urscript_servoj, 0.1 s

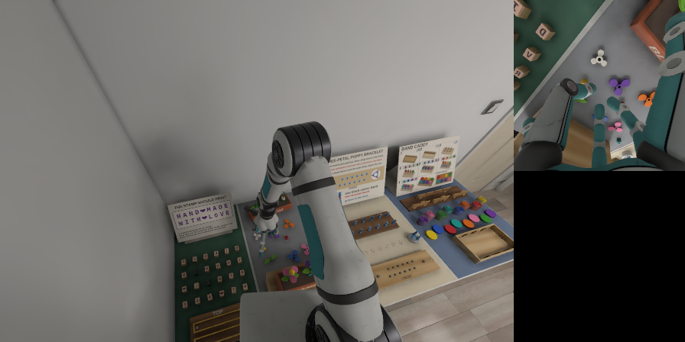R joints -15 49 114 1 17 100, 493 118 101, 0 1 -100, 7 -100 -1, 26, tips 0 -21 147, 112 -36 129, 12 17 146, -12 17 147, -113 -37 129. Torso joints 824. Base. Camera 23 184 1009, 69 -4 -72, -5 -100 0
servoj([-0.2610, 0.8608, 1.9884, 0.0237, 0.2909, 1.7382])
rq_move(213)
set_thumb([0.000, -0.021, 0.147])
set_index([0.112, -0.036, 0.129])
set_middle([0.012, 0.017, 0.146])
set_ring([-0.012, 0.017, 0.147])
set_little([-0.113, -0.037, 0.129])
set_torso([0.824])
set_base([0.000, 0.000, 0.0000])

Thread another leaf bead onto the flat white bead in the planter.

servoj([-0.2640, 0.8653, 2.0297, 0.0250, 0.2454, 1.8967])
rq_move(212)
set_ring([-0.013, 0.017, 0.147])
set_little([-0.113, -0.037, 0.130])
